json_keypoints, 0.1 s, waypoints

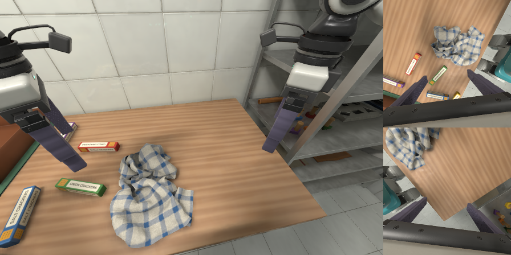R 391 -249 249, -1 -1 -100, 76 -64 0, 128. L 391 243 250, 0 0 -100, -82 -58 0, 128. Base. Head -6 43. Camera 153 -8 499, 73 -8 -68, -11 -99 0
{"right": {"points": [391.5, -248.0, 368.7, 334.2, -200.9, 248.8, 447.4, -296.3, 248.6]}, "left": {"points": [390.3, 242.7, 369.6, 330.1, 199.8, 249.5, 450.9, 285.3, 249.6]}, "base": [0.0, 0.0, 0.000], "head": [-0.106, 0.750]}

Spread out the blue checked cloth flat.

{"right": {"points": [389.2, -248.1, 369.0, 332.9, -201.1, 248.6, 447.1, -295.2, 249.5]}, "left": {"points": [390.7, 240.5, 369.6, 329.9, 197.8, 249.7, 450.7, 283.3, 249.4]}, "base": [6.7, 0.0, 0.055]}
